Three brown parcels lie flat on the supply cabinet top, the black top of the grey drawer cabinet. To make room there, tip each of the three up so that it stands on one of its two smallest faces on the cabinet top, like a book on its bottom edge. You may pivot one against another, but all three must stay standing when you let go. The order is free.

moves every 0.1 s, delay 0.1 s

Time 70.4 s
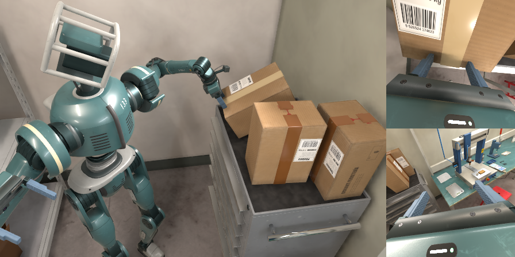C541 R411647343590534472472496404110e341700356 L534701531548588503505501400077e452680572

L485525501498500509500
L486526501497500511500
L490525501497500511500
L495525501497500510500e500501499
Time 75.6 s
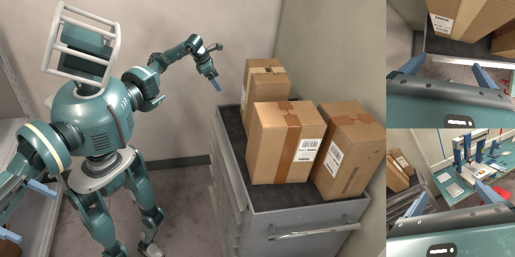C541 R411647344590534472472496404110e341700356 L526677535548588503505500400110e455673574

L499500501500500501500
hold
hold
hold
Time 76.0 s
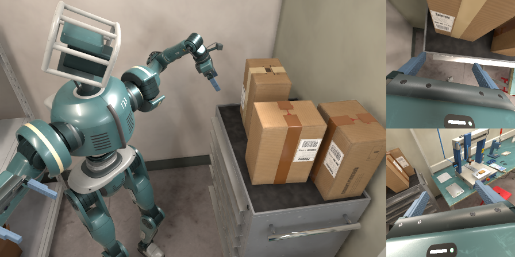C541 R411647344590534472472496404110e341700356 L526677535547588503505500400110e455673574

hold
hold
hold
hold
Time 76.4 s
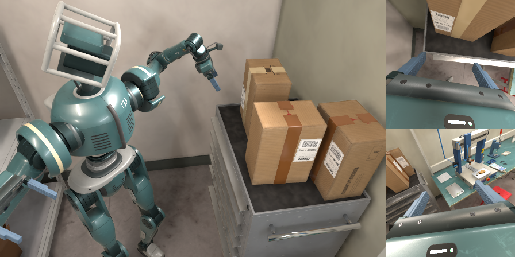C541 R411647344590534472472496404110e341700356 L526677535547588503505500400110e455673574

hold
hold
hold
hold
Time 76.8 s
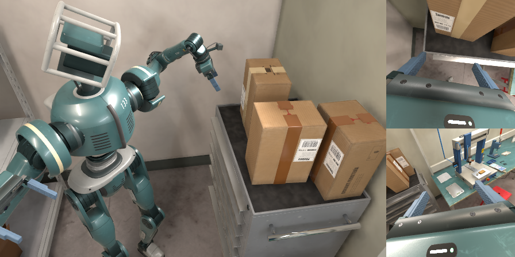C541 R411647344590534472472496404110e341700356 L526677535547588503505500400110e455673574

done
